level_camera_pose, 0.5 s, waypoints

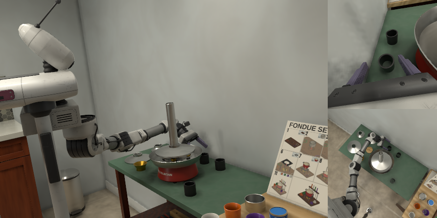R 139 574 1734, 64 58 -50, -62 1 -78, 86. Base. Camera 652, -2 19 98, 99 11 0
R535643684564558450438501422086 B500500500

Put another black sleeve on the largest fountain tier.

R538653681565558450438501421086
